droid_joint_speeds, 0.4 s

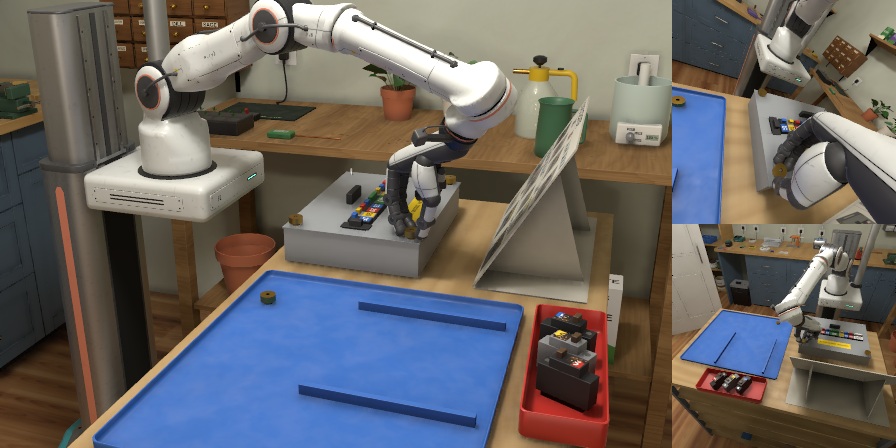R joints 17 59 49 -42 139 147, 632 -156 94, -2 -1 -100, -80 60 0, 17, tips 18 46 176, 34 85 178, 9 85 177, -15 61 80, -31 60 72. Torso joints 578. Base. Camera 950 -1407 599, -32 87 -36, 94 34 -2

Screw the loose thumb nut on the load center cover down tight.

[-0.05, 0.02, -0.04, -0.20, 0.09, -0.25, 0.86, -0.008, -0.028, 0.005, 0.002, 0.013, 0.003, 0.001, 0.015, 0.004, 0.000, 0.000, 0.000, 0.000, 0.000, 0.000, 0.000, 0.000, 0.000, 0.000]
